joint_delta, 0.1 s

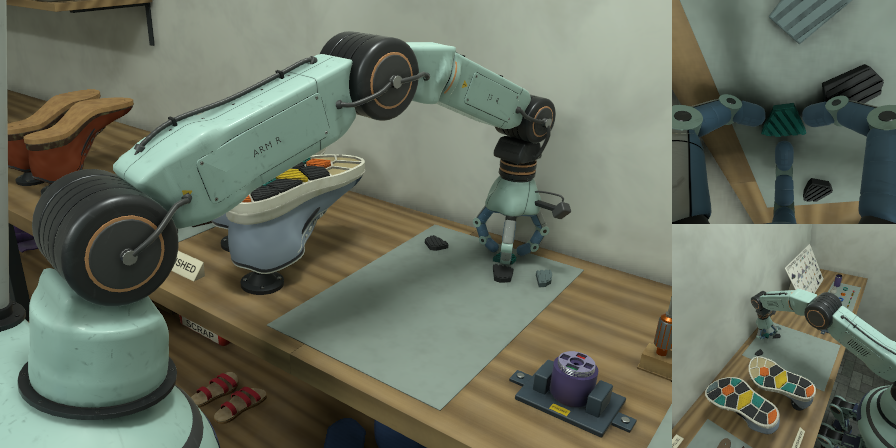R joints 7 55 49 2 66 -156, 642 -77 9, -1 0 -100, -86 52 1, 37, tips 0 -27 133, 23 13 132, -23 14 133. Torso joints 184. Base. Camera -301 -620 542, 63 66 -41, 72 -70 0

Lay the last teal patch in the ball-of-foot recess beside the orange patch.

R500503500500497500490t500506500i496497500m505497499 B500500500
